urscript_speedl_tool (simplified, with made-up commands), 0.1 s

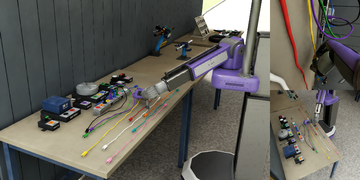R 53 785 1833, 25 58 77, -93 -7 36, 0, tips 17 35 104, 19 61 104, 7 32 72, -8 28 66, -17 30 58. Base. Camera 805, 0 37 93, 100 -1 0

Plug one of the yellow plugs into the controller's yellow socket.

speedl(in_tool([0.000, 0.000, 0.000, 0.00, 0.00, 0.00]), a=5)
rq_move(254)
set_thumb([0.000, 0.000, 0.000])
set_index([0.000, 0.000, 0.000])
set_middle([0.000, -0.001, 0.010])
set_ring([0.000, 0.000, 0.000])
set_little([0.000, 0.000, 0.000])
set_base([0.000, 0.000, 0.00])
